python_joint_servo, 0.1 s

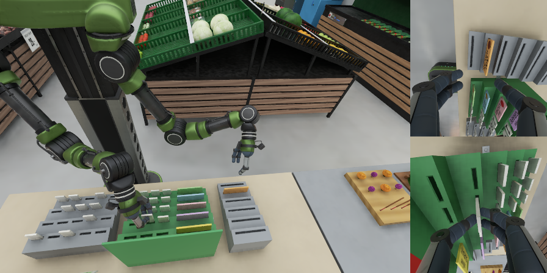R joints -54 33 83 -24 -81 -125, 479 297 1024, 0 26 -97, -100 -2 -1, 2, tips 0 -9 144, 12 9 146, -12 9 146. L joints 80 24 97 54 -107 129, 279 681 1017, 17 -17 -97, 99 5 17, 56, tips 0 37 145, 12 -36 147, -12 -35 146. Torso joints 671. Base. Camera 763 442 1730, -68 11 -72, 10 99 5
right.servo_j([-0.950, 0.581, 1.456, -0.421, -1.411, -2.183])
right.gripper.move(0.002)
right.move_thumb(0.000, -0.009, 0.144)
right.move_index(0.012, 0.009, 0.146)
right.move_middle(-0.012, 0.009, 0.146)
left.servo_j([1.392, 0.413, 1.685, 0.936, -1.862, 2.246])
left.gripper.move(0.056)
left.move_thumb(0.000, 0.037, 0.145)
left.move_index(0.012, -0.036, 0.147)
left.move_middle(-0.012, -0.035, 0.146)
torso.move(0.671)
base.move(0.000, 0.000, 0.000)

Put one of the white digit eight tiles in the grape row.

right.servo_j([-0.935, 0.587, 1.423, -0.387, -1.400, -2.189])
right.gripper.move(0.000)
right.move_thumb(0.000, -0.003, 0.141)
right.move_index(0.012, 0.004, 0.144)
right.move_middle(-0.012, 0.004, 0.144)
left.move_middle(-0.012, -0.036, 0.146)
